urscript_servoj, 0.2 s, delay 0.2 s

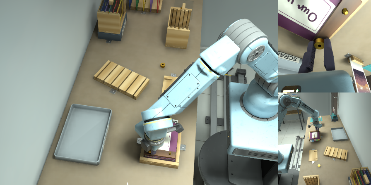R joints -40 37 -2 98 -12 53 -24, 476 330 867, 0 0 -100, -73 68 0, 20. Torso joints 444. Camera 474 866 1859, 7 -62 -78, -99 -14 3
servoj([-0.7006, 0.6379, -0.0421, 1.7100, -0.2101, 0.9229, -0.4187])
rq_move(186)
set_torso([0.444])

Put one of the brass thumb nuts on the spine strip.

servoj([-0.8604, 0.6737, -0.2913, 1.6762, -0.0105, 0.9640, 0.3363])
rq_move(255)
